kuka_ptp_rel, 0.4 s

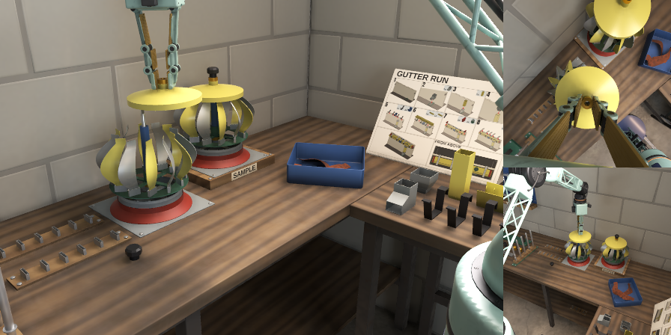R joints 5 40 77 -1 63 -133, 914 -78 1124, -2 -1 -100, -78 -62 2, 26. Torso joints 149. Base. Camera -42 624 1371, 64 -67 -38, -73 -69 -1

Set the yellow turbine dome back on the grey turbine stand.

PTP_REL {A1 -1.96, A2 3.78, A3 -5.56, A4 0.02, A5 1.78, A6 1.94}
GRIP(15.2)
